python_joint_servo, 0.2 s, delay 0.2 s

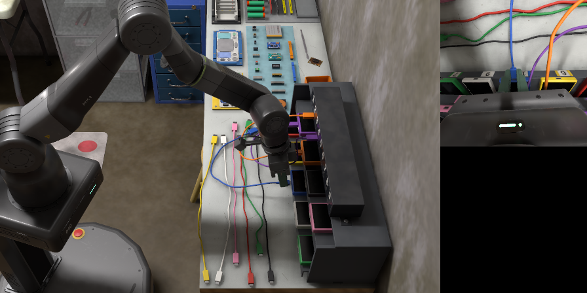R joints -29 55 74 -11 40 17, 653 219 64, 24 -2 -97, -32 94 -9, 12. Torso joints 485. Camera 757 -610 1158, -21 62 -76, 95 32 0
arm.servo_j([-0.501, 0.953, 1.290, -0.200, 0.704, 0.304])
arm.gripper.move(0.012)
torso.move(0.485)

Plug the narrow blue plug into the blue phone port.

arm.servo_j([-0.495, 0.982, 1.230, -0.194, 0.731, 0.290])
arm.gripper.move(0.000)
